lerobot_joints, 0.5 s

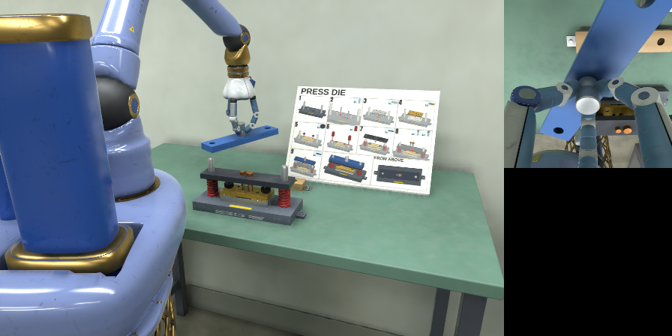R joints 7 28 -29 106 17 50 97, 443 -228 174, 0 -1 -100, -78 -63 0, 15, tips 0 -17 145, 14 9 145, -11 7 146. Torso joints 583. Base. Camera -707 -299 469, 94 3 -34, 3 -100 -3
{"j1.pos": 7.4, "j2.pos": 28.0, "j3.pos": -29.1, "j4.pos": 106.1, "j5.pos": 16.9, "j6.pos": 49.8, "j7.pos": 96.6, "grip.pos": 11, "thumb_x.pos": 0.0, "thumb_y.pos": -17.2, "thumb_z.pos": 145.0, "index_x.pos": 14.1, "index_y.pos": 8.6, "index_z.pos": 145.2, "middle_x.pos": -11.3, "middle_y.pos": 7.0, "middle_z.pos": 145.9, "t1.pos": 583.1, "forward.pos": 0.0, "left.pos": 0.0, "turn_left.pos": 0.0}

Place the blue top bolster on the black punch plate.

{"j1.pos": 2.5, "j2.pos": 17.1, "j3.pos": -43.9, "j4.pos": 120.4, "j5.pos": 15.0, "j6.pos": 48.2, "j7.pos": 125.0, "grip.pos": 17, "thumb_x.pos": 0.0, "thumb_y.pos": 10.3, "thumb_z.pos": 127.3, "index_x.pos": -20.3, "index_y.pos": -10.9, "index_z.pos": 115.3, "middle_x.pos": 23.6, "middle_y.pos": -13.6, "middle_z.pos": 113.4, "t1.pos": 583.3, "forward.pos": 0.0, "left.pos": 0.0, "turn_left.pos": 0.0}
